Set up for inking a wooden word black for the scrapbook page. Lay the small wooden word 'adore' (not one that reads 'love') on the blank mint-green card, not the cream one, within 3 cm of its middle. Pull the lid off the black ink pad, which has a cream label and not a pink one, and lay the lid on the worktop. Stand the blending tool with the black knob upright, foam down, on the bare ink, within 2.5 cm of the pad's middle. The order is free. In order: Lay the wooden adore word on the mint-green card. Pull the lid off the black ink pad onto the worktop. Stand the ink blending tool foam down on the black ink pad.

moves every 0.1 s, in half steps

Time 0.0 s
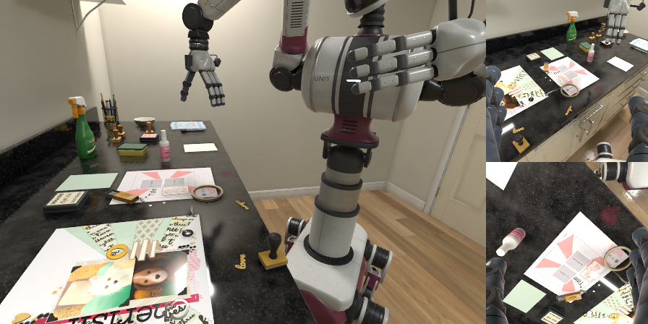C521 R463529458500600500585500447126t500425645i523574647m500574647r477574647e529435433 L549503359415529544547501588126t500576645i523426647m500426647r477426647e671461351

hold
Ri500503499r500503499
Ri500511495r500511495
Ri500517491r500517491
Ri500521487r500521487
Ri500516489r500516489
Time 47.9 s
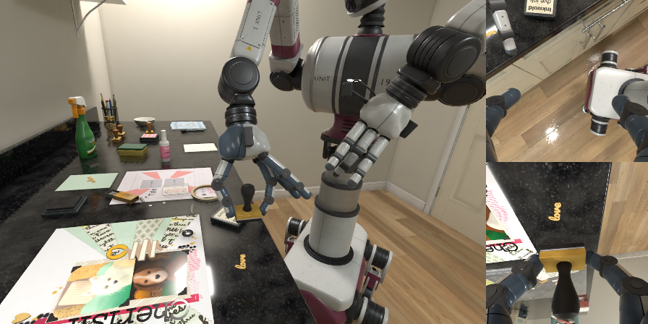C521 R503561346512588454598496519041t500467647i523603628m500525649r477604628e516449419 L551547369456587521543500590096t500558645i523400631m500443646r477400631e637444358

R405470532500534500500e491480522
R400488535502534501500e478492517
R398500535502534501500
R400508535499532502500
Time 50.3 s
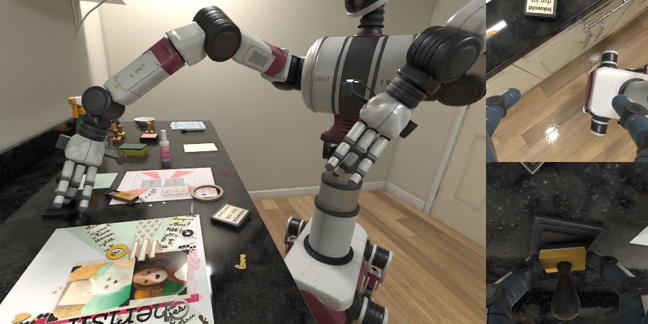C521 R394579383463588471556497417041t500467647i523603628m500525649r477604628e481485418 L551547369456587521543500590096t500558645i523400631m500443646r477400631e637444358

R498512499
R500504500
hold
hold
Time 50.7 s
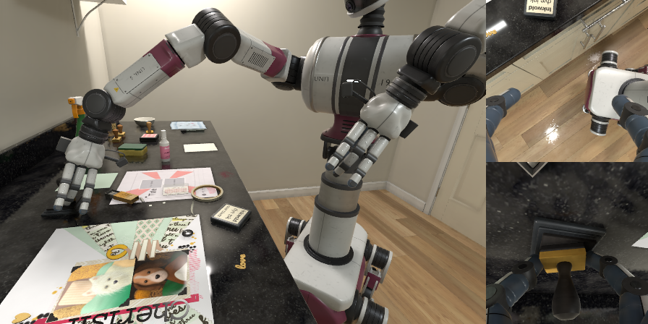C521 R394580383463588471556497417041t500467647i523603628m500525649r477604628e480486418 L551547369456587521543500590096t500558645i523400631m500443646r477400631e637444358

Rt500504500m500494499
Rt500501500m500498500
Rt500499500m500501500
Rt500498500m500502500
Rt500496499m500503499
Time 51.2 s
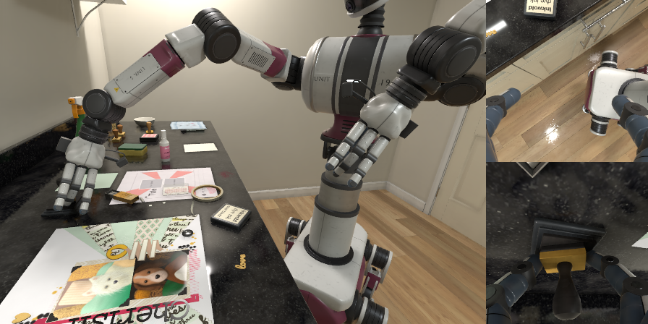C521 R394580383463588471556497417044t500465647i523603628m500527649r477604628e480486418 L551547369456587521543500590096t500558645i523400631m500443646r477400631e637444358

Rt500495499m500504499
Rt500490499m500513498
Rt500485499i500499501m500518498r500499501
Rt500488499
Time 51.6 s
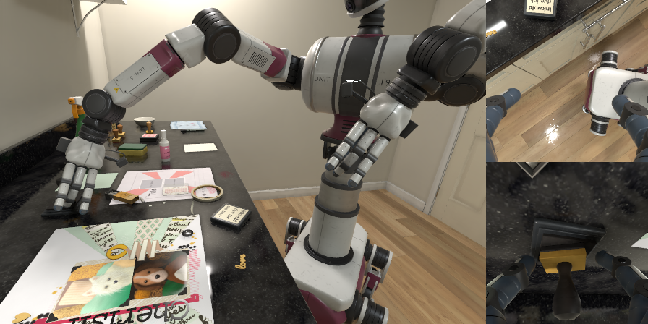C521 R394580383463588471556497417063t500457646i523603628m500538648r477603628e480486418 L551547369456587521543500590096t500558645i523400631m500443646r477400631e637444358

Rt500495499
Rt500500499m500503499
R500498500
R502494501
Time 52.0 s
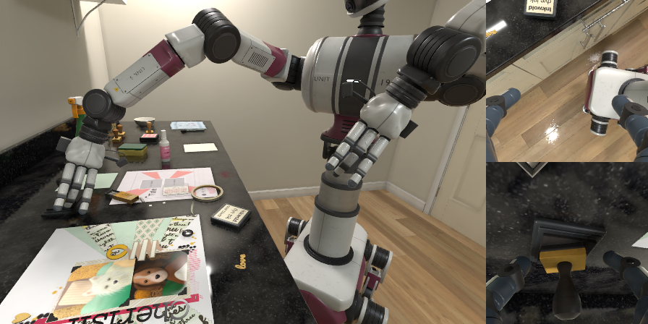C521 R394580383463588471556497417076t500452645i523603629m500546646r477603629e480486418 L551547369456587521543500590096t500558645i523400631m500443646r477400631e637444358

R508478507
R517460511
R522442517
R527436521e527434508
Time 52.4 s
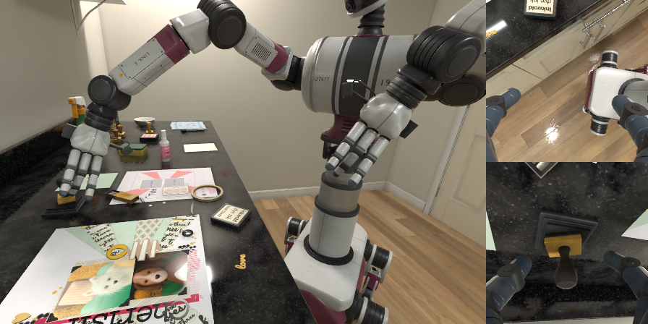C521 R397571385462588471556497417076t500453645i523603629m500546646r477603629e483478419 L551547369456587521543500590096t500558645i523400631m500443646r477400631e637444358

R534432525e534426512
R543432529e542422514
R555432539e548416520
R568436545e554412528
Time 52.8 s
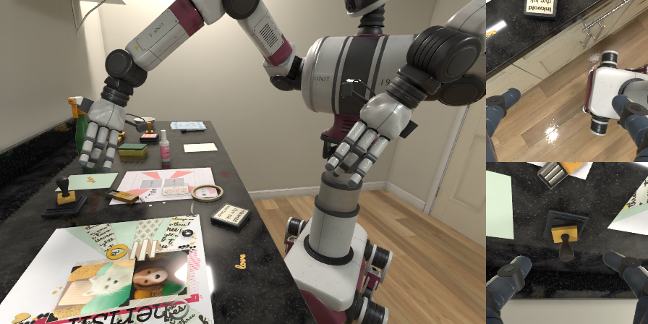C521 R407557392462588470556497417076t500453645i523603629m500546646r477603629e491461423 L551547369456587521543500590096t500558645i523400631m500443646r477400631e637444358

R575440549502502499500e559416532
R574446547
R560456537
R543470525
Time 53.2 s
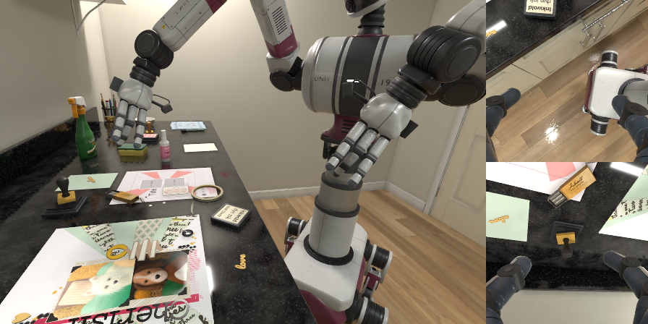C521 R421546401462588471556497417076t500453645i523603629m500546646r477603629e503445430 L552546369456587521543500590096t500558645i523400631m500443646r477400631e637444358

R521486514
hold
hold
hold
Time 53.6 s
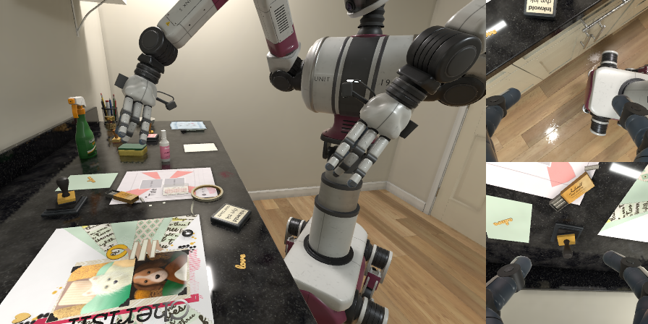C521 R423545402462588472556497417076t500453645i523603629m500546646r477603629e505443430 L551547369456587521543500590096t500558645i523400631m500443646r477400631e637444358

hold
hold
hold
hold
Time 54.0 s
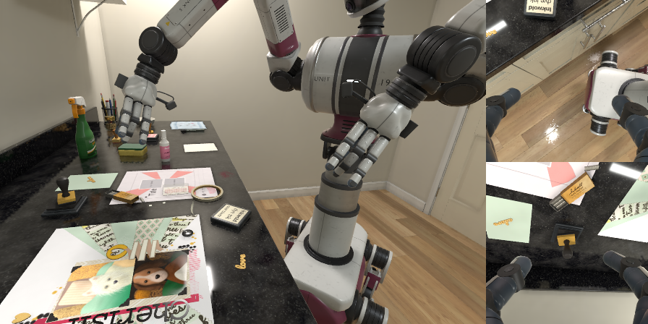C521 R423545402462588472556497417076t500453645i523603629m500546646r477603629e505444430 L551547369456587521543500590096t500558645i523400631m500443646r477400631e637444358

hold
hold
hold
hold
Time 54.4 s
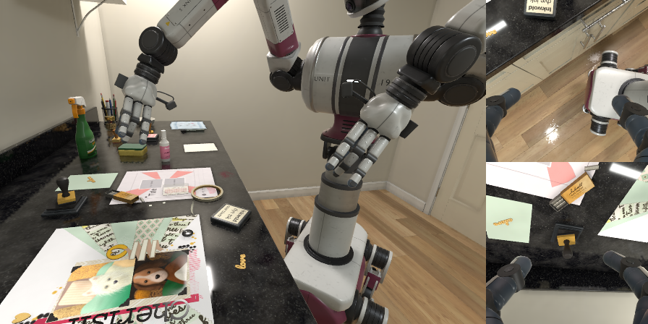C521 R423545402462588472556497417076t500453645i523603629m500546646r477603629e505444430 L551547369456587521543500590096t500558645i523400631m500443646r477400631e637444358

done
